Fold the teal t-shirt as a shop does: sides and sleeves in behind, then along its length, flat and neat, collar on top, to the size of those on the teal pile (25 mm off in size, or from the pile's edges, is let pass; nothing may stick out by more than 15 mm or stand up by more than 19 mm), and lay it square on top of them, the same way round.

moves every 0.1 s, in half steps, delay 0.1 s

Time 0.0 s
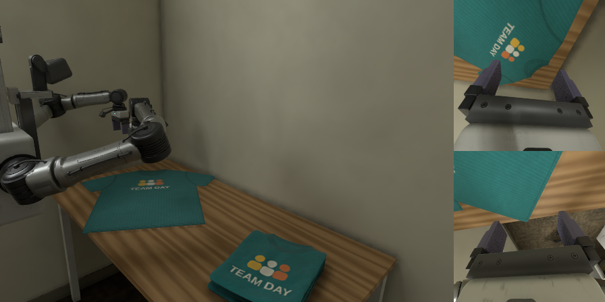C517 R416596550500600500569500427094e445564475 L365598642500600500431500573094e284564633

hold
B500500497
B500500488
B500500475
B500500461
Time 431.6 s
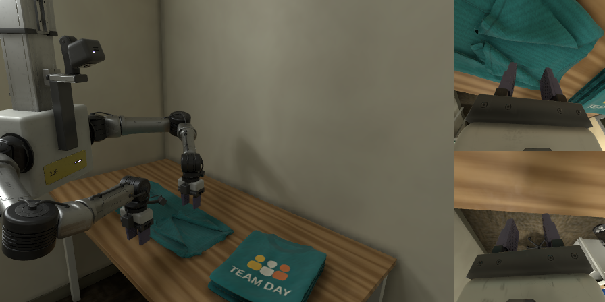C517 R431646462500600500588500452045e393590391 L466646529500600500588500452045e448578606

R499504412500486500500 L482504455500486500500
R496506418500488500500 L484506457500488500500
R497506432500490500500 L486506463500490500500
R499506446500492500500 L489504471500492500500
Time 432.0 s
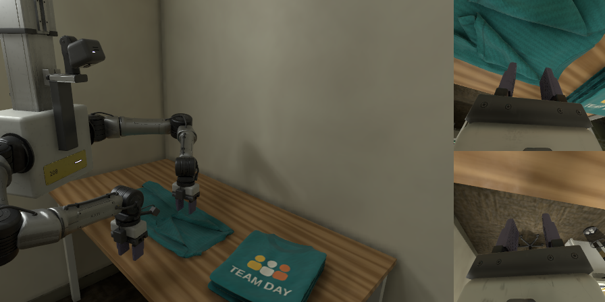C517 R431647447500600500591500459045e381588381 L463647521500600500591500459045e450579598

R500504464498494500500 L493504482498494500500
R501502478 L497502490
R501502490500498500500 L498502496500498500500
hold
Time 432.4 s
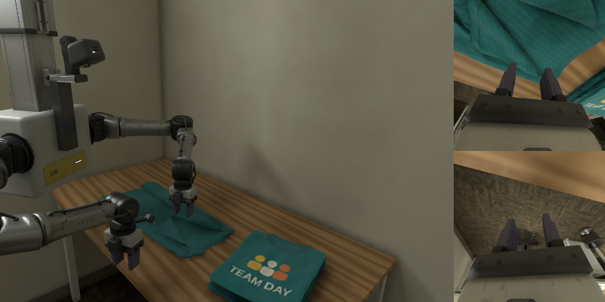C517 R431647440500600500593500462045e377588379 L462648517500600500593500463045e451580596

R500500500
hold
hold
hold
B500500502
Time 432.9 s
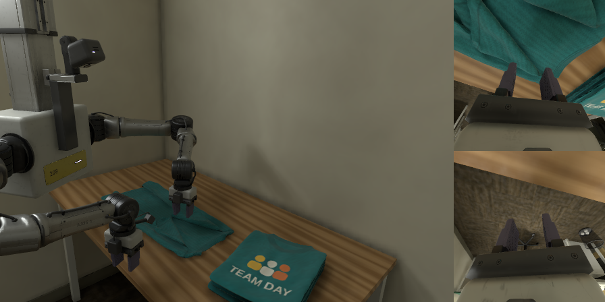C517 R431648440500600500593500463045e377588379 L462648517500600500593500463045e451580596

B500500508
B500500517
B500500526
B500500535
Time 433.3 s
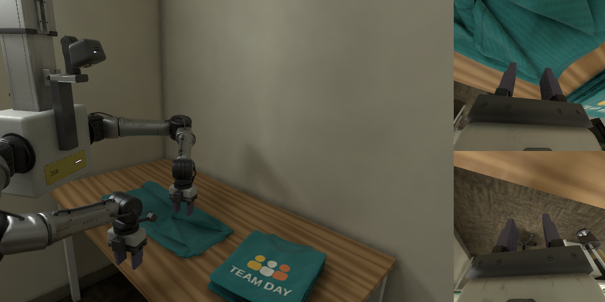C517 R434647444500600500594500467045e384588381 L462648523500600500594500467045e447580601

B500500544
B500500552
B500500559
B500500565
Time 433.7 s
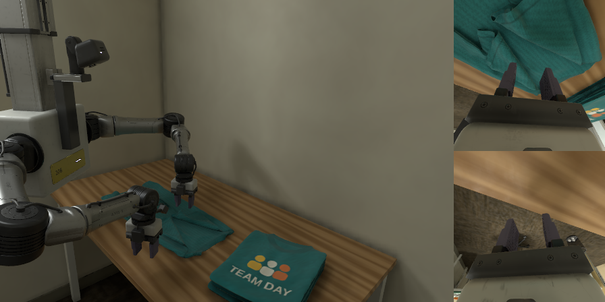C517 R444647459500600500598500481045e403588390 L460648541500600500598500481045e434580616

B500500570
B500500575
B500500579
B500500582
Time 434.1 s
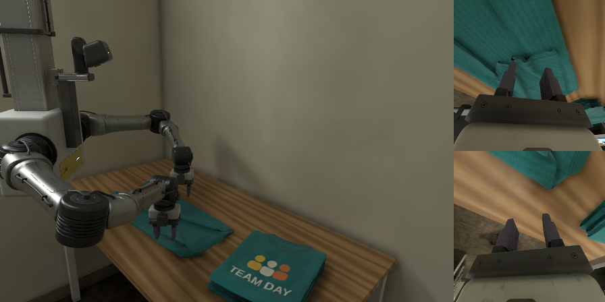C517 R455647484500600500600500503045e430588407 L453648568500600500600500503045e411580635

B500500584
B500500585
B500500584
B500500583
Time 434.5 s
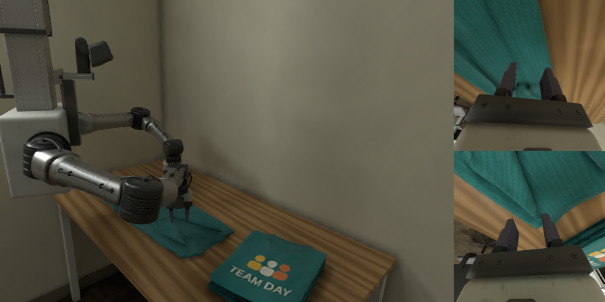C517 R460647518500600500595500530045e455588434 L435648598500600500595500530045e380580650

B500500581
B500500578
B500500573
B500500568
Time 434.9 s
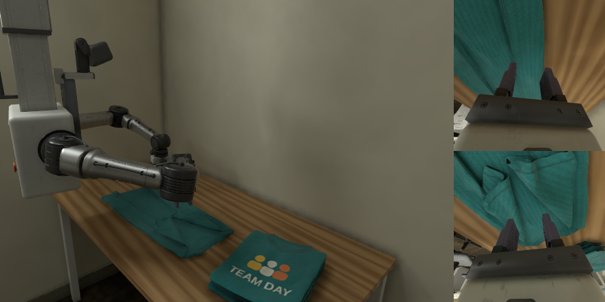C517 R458648543500600500587500549045e471588463 L417648616500600500587500549045e349580657

B500500562
B500500555
B500500548
B500500540
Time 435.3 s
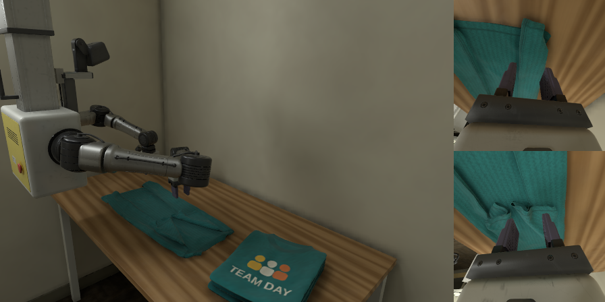C517 R452648563500600500578500562045e478588487 L400648628500600500578500563045e326580657

B500500531
B500500523
B500500513
B498501505
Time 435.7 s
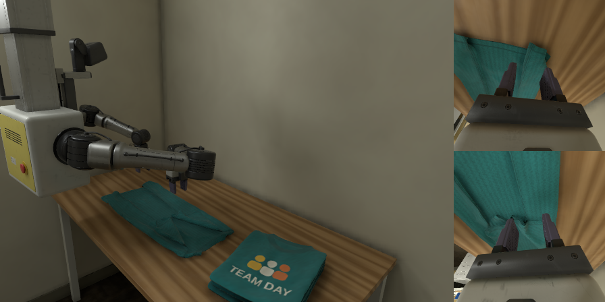C517 R449648571500600500573500568045e480588497 L392648633500600500573500568045e316580656

B489502500
B474503500
B459504500
B449506500
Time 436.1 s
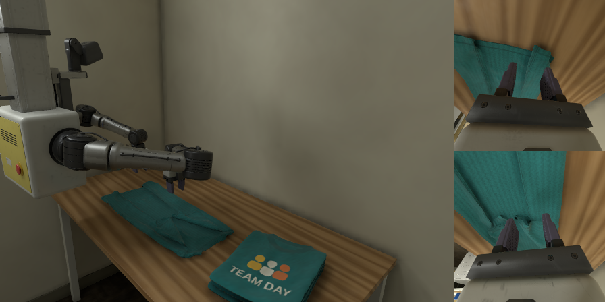C517 R443647566500600500573500568045e474588491 L386647627500600500573500568045e309580649

B444507500
B445506501
B452505501
B465505500
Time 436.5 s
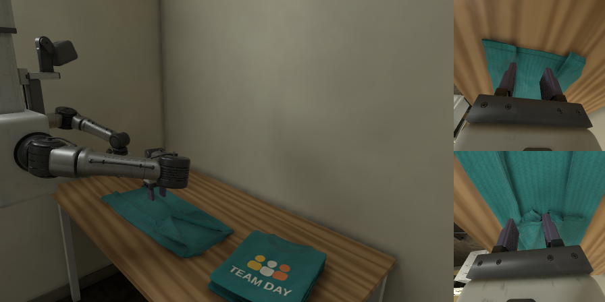C517 R423648547500600500573500568045e457588475 L366648608500600500573500568045e293580634

B480503500
hold
hold
hold
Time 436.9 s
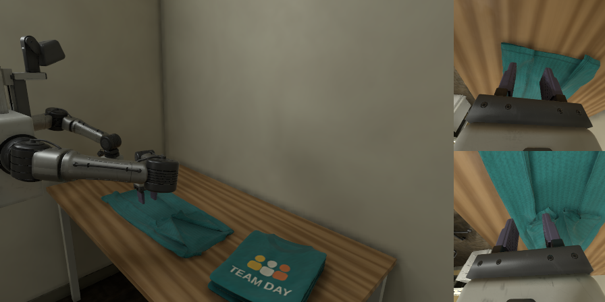C517 R422647546500600500573500568045e454588471 L365647607500600500573500568045e289580630

hold
hold
hold
hold
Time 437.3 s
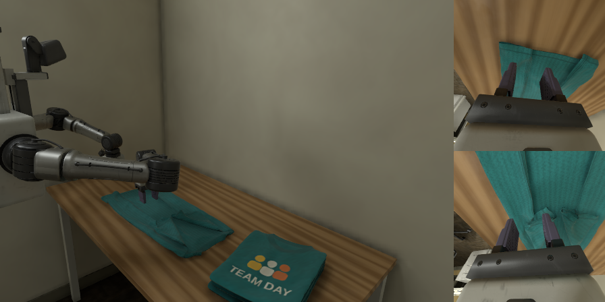C517 R422648546500600500573500568045e454588472 L365648607500600500573500568045e289580630

hold
hold
hold
R500504500 L502504500
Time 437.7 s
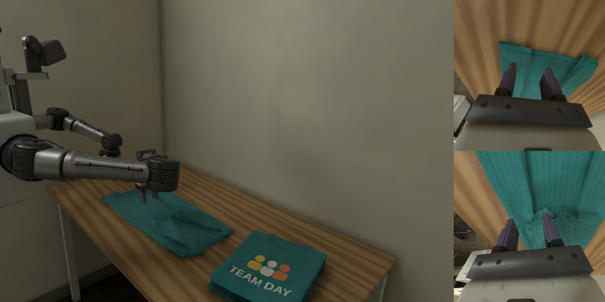C517 R422648546500600500573500568045e454588472 L365648607500600500573500568045e289580630

R502508502 L502508498
R500516504 L504516496
R500522504 L504522496
R500530504 L506530496
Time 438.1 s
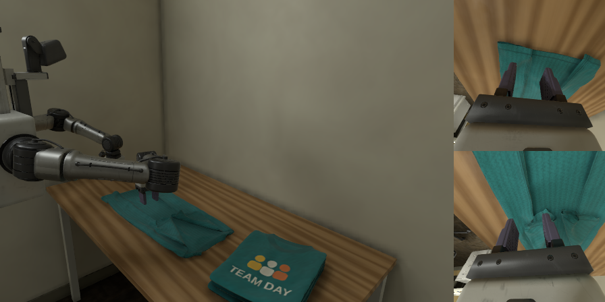C517 R422651546500600500573500568045e453589472 L366651606500600500573500568045e290582630

R502534504502500498500 L508534496502500498500
R502536504 L508536496
R502536504 L504538496
R500538504 L504538498
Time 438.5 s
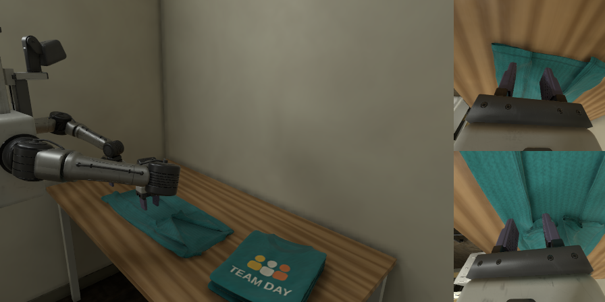C517 R422659547501600501573499568045e453593473 L367659606501600501573499568045e293587629

R500538504500498498500 L504538498
R500538502 L504538498500498498500
R500540500 L502538498
R500536500502500500500 L500536498
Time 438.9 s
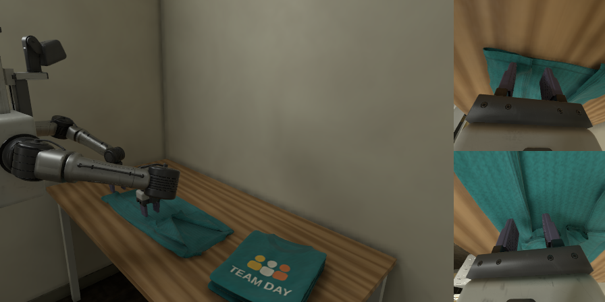C517 R422666548501600501573498569045e452597475 L368666605501600501572498569045e294592628

R500530500 L500530500e508510496
R502522500 L500522500502500500500
R502514502 L502514502
hold
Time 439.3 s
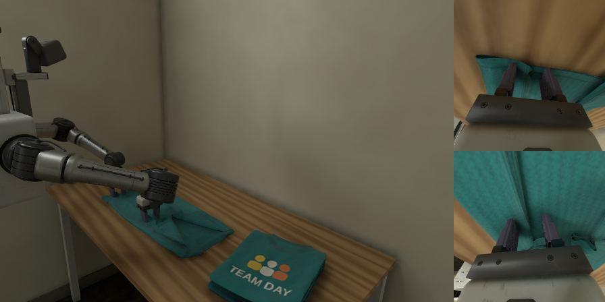C517 R422671548501600502573498569045e451600475 L368671605501600502572498569045e295593627

R500502500500500498495 L500504500500500500496
R498502498 L498504498
R496502496500500500500 L496504496
R494502494 L494504494
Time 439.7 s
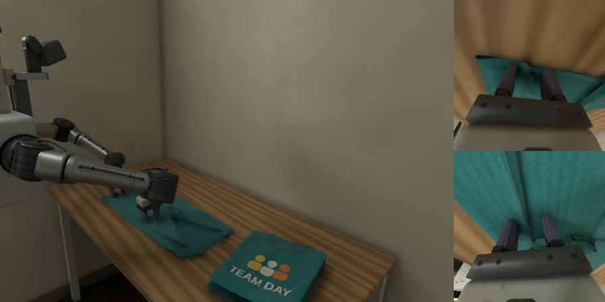C517 R422671548502600502572497569045e451600475 L368671605501600502572498569044e295594627

R492502492 L492504492500500500505
R492502494500500500496e502492500 L492504494500500500505
R494502494e500496502 L492504494500500500505
R494502494500500500496e500500498 L492504494500500498505
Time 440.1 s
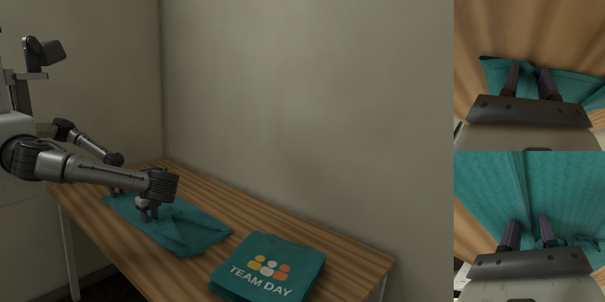C517 R421671547502600502572498569036e451599475 L367671604501600502572498569034e294594628

R492502492 L492504494500500500505
R492502494500500500496 L492504494500500500505
R494502494 L492504492500500500505
R494502494500500500496 L492504494500500500505
